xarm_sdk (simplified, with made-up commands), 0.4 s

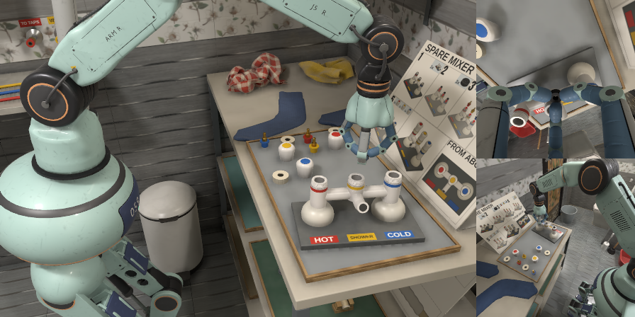R 593 -50 143, 0 0 -100, 63 -78 -1, 13, tips 0 -15 132, 13 7 132, -12 7 132. Base. Camera 366 -806 645, -4 84 -54, 100 1 -6
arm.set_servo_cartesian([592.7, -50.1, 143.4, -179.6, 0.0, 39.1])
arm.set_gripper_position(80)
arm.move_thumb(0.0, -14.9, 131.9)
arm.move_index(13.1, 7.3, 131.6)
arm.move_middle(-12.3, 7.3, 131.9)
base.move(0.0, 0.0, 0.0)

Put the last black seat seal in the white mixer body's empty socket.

arm.set_servo_cartesian([645.9, -86.6, 157.1, -179.9, 0.0, 39.0])
arm.set_gripper_position(0)
arm.move_thumb(0.0, -13.7, 131.6)
arm.move_index(11.7, 6.5, 130.9)
arm.move_middle(-10.6, 6.0, 131.2)
